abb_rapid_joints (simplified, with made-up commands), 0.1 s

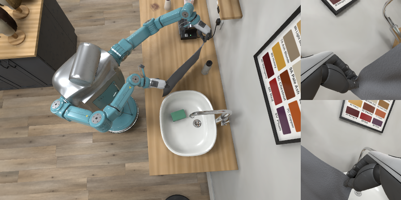R joints 118 -14 -89 88 48 -63 111, 424 284 1183, 17 55 -82, 91 23 34, 0, tips 15 42 125, 21 49 125, 3 48 125. L joints -4 79 57 80 79 -76 -13, 423 674 1193, 33 7 -94, -93 -15 -34, 0, tips 14 -38 125, 22 -49 125, 4 -48 125. Torso joints 305. Camera 671 -85 2260, -22 20 -95, 75 66 -4
T_ROB_R: MoveAbsJ [118.0,-14.2,-88.8,87.9,48.4,-63.1,110.9], v10, fine, tool0;
T_ROB_R: g_MoveTo 0.0;
T_ROB_R: Set_thumb [14.6,41.7,124.5];
T_ROB_R: Set_index [20.9,49.1,125.3];
T_ROB_R: Set_middle [3.3,48.4,125.1];
T_ROB_L: MoveAbsJ [-4.0,78.9,57.1,80.2,79.4,-75.7,-12.9], v10, fine, tool0;
T_ROB_L: g_MoveTo 0.0;
T_ROB_L: Set_thumb [14.2,-37.7,125.0];
T_ROB_L: Set_index [21.6,-49.4,125.4];
T_ROB_L: Set_middle [4.5,-47.6,124.9];
Set_torso [304.7];

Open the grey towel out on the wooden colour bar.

T_ROB_R: MoveAbsJ [118.0,-14.2,-88.8,88.1,48.2,-63.1,111.0], v10, fine, tool0;
T_ROB_R: Set_thumb [20.0,80.1,102.6];
T_ROB_R: Set_index [17.8,22.9,110.7];
T_ROB_R: Set_middle [5.4,35.1,117.5];
T_ROB_L: MoveAbsJ [-4.0,78.8,57.2,80.3,79.4,-75.8,-12.9], v10, fine, tool0;
T_ROB_L: g_MoveTo 0.1;
T_ROB_L: Set_thumb [20.9,-77.7,103.2];
T_ROB_L: Set_index [17.4,-22.3,110.6];
T_ROB_L: Set_middle [4.9,-34.7,117.7];
